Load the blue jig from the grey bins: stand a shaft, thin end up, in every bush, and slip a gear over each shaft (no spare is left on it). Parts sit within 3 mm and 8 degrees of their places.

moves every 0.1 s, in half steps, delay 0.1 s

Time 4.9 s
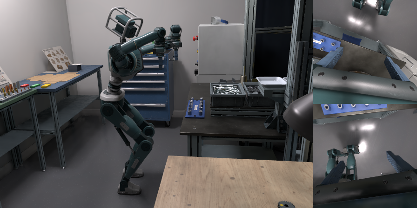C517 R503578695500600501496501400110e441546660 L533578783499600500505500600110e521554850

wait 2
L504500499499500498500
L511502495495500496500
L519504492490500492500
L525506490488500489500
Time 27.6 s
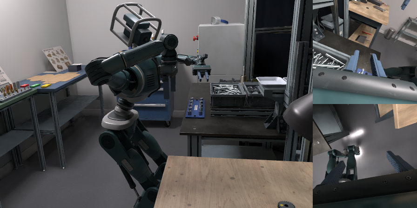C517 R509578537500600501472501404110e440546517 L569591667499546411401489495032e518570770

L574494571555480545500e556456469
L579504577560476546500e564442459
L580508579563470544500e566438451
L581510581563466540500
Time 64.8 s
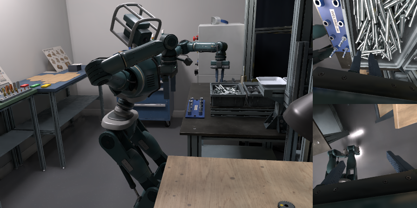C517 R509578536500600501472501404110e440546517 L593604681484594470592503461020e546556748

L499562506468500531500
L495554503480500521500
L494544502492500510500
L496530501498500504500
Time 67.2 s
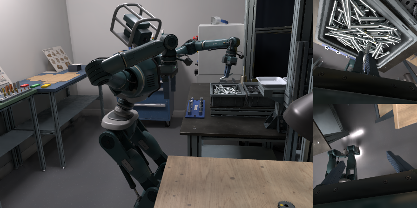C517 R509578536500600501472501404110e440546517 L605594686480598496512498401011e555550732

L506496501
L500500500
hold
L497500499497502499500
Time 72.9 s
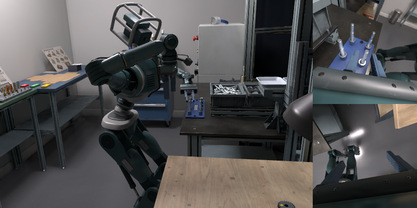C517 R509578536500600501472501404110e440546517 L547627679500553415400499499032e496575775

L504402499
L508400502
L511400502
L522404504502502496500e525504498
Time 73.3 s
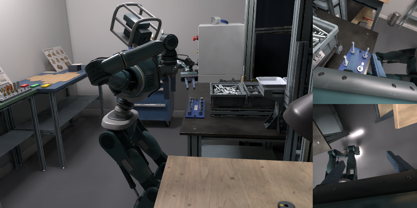C517 R509578537500600501472501404110e440546517 L549604679500554416400499499032e492576776

L537412509506506491500e545500496
L561432519520514479500e574486491
L586454527534524465500
L607478534545534455500
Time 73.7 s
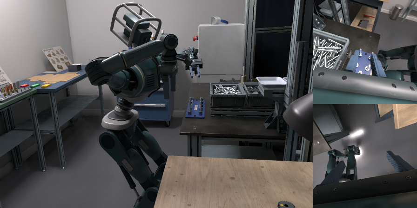C517 R509578537500600501472501404110e440546517 L559590683501563422401510507032e501575775

L619496540552540453500
L623504543556546455500
L624508544559552458500
L623510547560554464500e595456433
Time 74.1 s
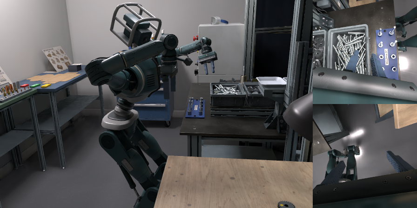C517 R509578537500600501472501404110e440546517 L587589692506589454420532551032e530565764

L623510547562556470500e584454429
L621508546560558479500e577454421
L615510545559556484500
L591508538548544489500
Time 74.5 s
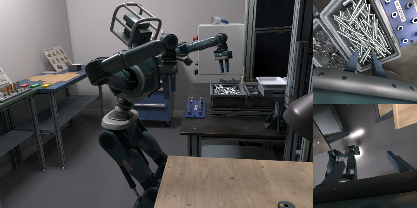C517 R509578536500600501472501404110e440546517 L609590701510599487449516585032e543558752

L561506526533532495500
L532504515517518496500
L513502505508506497500
hold
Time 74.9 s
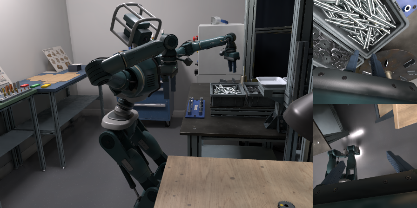C517 R509578536500600501472501404110e440546517 L620591705513599504468500595032e551554741

L500502500
hold
L496504493498488501500
L493506486497470502500
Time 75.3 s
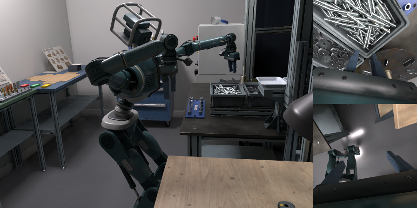C517 R509578537500600501472501404110e440546517 L620591705513599505464500593032e551554741

L487508470496446505500
L482512459497426507500
L478514452497410507500
L475516449497404507500
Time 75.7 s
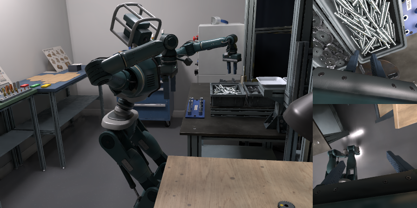C517 R509578536500600501472501404110e440546517 L617593698507600507430499571032e553554737

L475516449500402507500e513494469
L475516449504402507500e514488464
L476514451506404506500e514496467
L478512452507410503500e513500469
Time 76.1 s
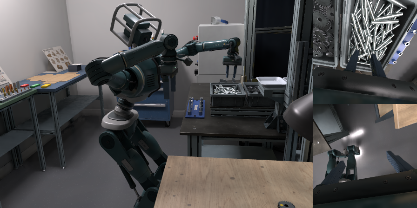C517 R509578537500600501472501404110e440546517 L612596687496599510400495507032e556553731

L483510463507430503500
L487506477504454502500
L493504490503476501500
hold
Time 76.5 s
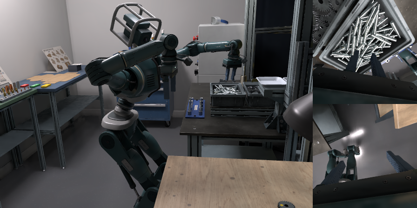C517 R509578537500600501472501404110e440546517 L609598681489599511408494461032e559553725

hold
hold
L505516497501502504485
L510536493504502509500
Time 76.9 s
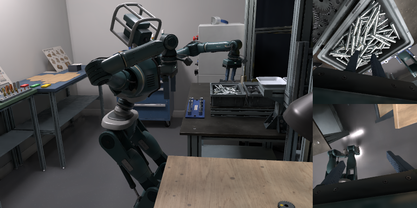C517 R508578537500600501472501404110e440546517 L609599680488599511408493461027e559553724

L512564489509504513500
L509580489510506515500
L502578492508504512500
L497562495503502505500
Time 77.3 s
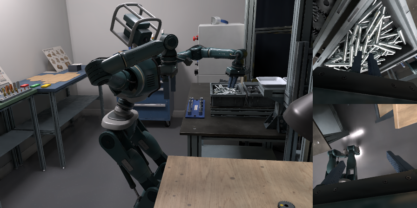C517 R509578536500600501472501404110e440546517 L610613678479596517408487463017e563558717

L497538499
L496524501
L498522504501500502500
L499520503501500502484
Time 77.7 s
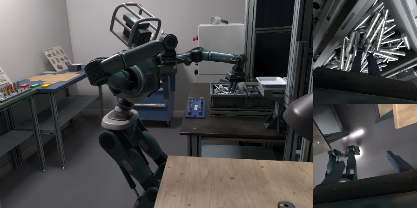C517 R508578536500600501472501404110e440546517 L610618677479596518408487464017e564562716

hold
hold
hold
L502514506
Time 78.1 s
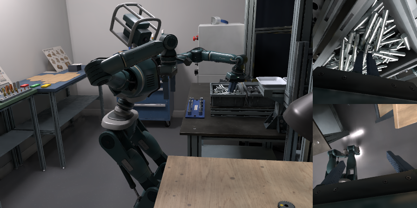C517 R508578536500600501472501404110e440546517 L610618677479596518408487464011e564562715

L502504506
L501488504
L497452502499500496500
L489418495499502491500
